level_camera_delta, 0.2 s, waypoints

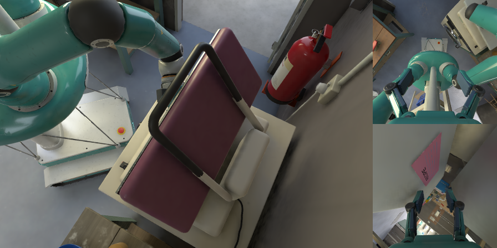R -14 677 237, 8 39 -92, 53 -79 -29, 52. L -262 280 583, 0 100 0, 28 0 -96, 96. Camera 827, 2 93 37, 100 -2 0

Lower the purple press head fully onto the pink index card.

R456454534500500499500 L499500500
